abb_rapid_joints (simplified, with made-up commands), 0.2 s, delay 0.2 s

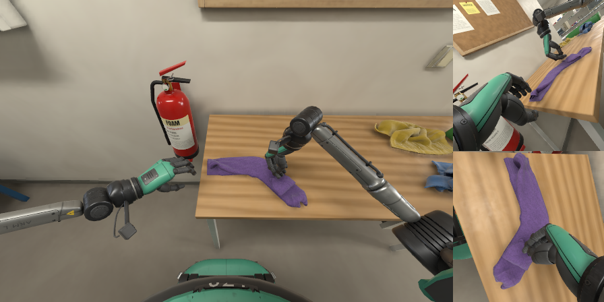R joints 36 40 -35 113 51 -103 7, 406 -184 869, -40 -30 -87, 70 52 -50, 0, tips 14 60 116, 21 48 121, 3 50 124, -13 51 122, -27 53 109. L joints 75 84 -112 130 -103 -15 162, 382 130 885, 38 -47 -79, -51 61 -61, 44, tips 15 -18 124, 21 -77 125, 4 -76 125, -12 -77 121, -27 -78 109. Torso joints 265. Base. Head 0 43. Camera 126 0 1316, 66 0 -75, 0 -100 0
T_ROB_R: MoveAbsJ [36.1,39.8,-35.1,113.0,51.2,-103.2,7.4], v10, fine, tool0;
T_ROB_R: g_MoveTo 0.0;
T_ROB_R: Set_thumb [13.6,59.5,116.4];
T_ROB_R: Set_index [21.4,47.6,121.4];
T_ROB_R: Set_middle [3.3,49.6,123.8];
T_ROB_R: Set_ring [-12.8,50.7,121.9];
T_ROB_R: Set_little [-27.4,52.6,109.4];
T_ROB_L: MoveAbsJ [74.8,84.2,-112.3,130.4,-102.5,-15.1,162.3], v10, fine, tool0;
T_ROB_L: g_MoveTo 43.7;
T_ROB_L: Set_thumb [15.0,-17.7,124.2];
T_ROB_L: Set_index [21.0,-76.6,125.1];
T_ROB_L: Set_middle [4.2,-76.2,124.9];
T_ROB_L: Set_ring [-12.4,-76.6,121.4];
T_ROB_L: Set_little [-27.5,-78.4,109.4];
Set_torso [265.4];
Set_base [0.0,0.0,0.0];
Set_head [-0.1,43.0];

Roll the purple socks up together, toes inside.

T_ROB_R: MoveAbsJ [32.4,43.1,-31.5,117.8,52.1,-99.3,7.5], v100, fine, tool0;
T_ROB_R: g_MoveTo 12.2;
T_ROB_R: Set_thumb [11.9,32.1,124.8];
T_ROB_R: Set_index [24.2,61.4,124.9];
T_ROB_R: Set_middle [2.2,58.8,126.1];
T_ROB_R: Set_ring [-12.8,59.2,121.8];
T_ROB_R: Set_little [-27.3,61.3,109.3];
T_ROB_L: g_MoveTo 44.3;
T_ROB_L: Set_thumb [14.9,-17.3,125.0];
T_ROB_L: Set_middle [4.1,-76.2,124.9];
T_ROB_L: Set_ring [-12.4,-76.8,121.4];
T_ROB_L: Set_little [-27.4,-78.2,109.4];
Set_base [0.0,-0.1,0.0];
